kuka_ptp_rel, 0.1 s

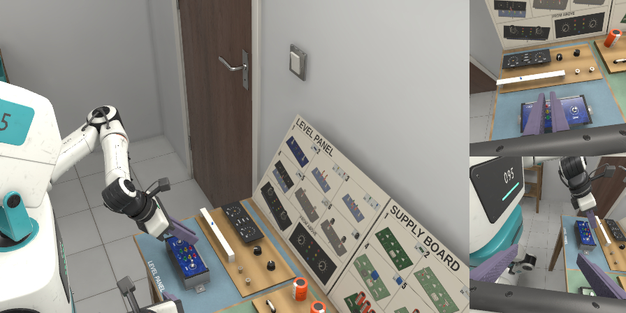R joints 32 49 6 139 -60 95 -18, 264 -127 179, -4 79 -61, 100 5 0, 128. L joints 100 37 -92 134 -119 96 101, 450 127 88, 62 6 -78, 9 -100 0, 11. Torso joints 253. Camera 242 -866 1056, 26 77 -58, 94 -33 -2

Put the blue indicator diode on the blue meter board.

R: PTP_REL {A1 -0.06, A2 0.00, A3 0.07, A4 0.00, A5 0.02, A6 0.01, A7 -0.03}
L: PTP_REL {A1 -0.54, A2 2.87, A3 -0.24, A4 -1.74, A5 -0.86, A6 -2.46, A7 -3.89}
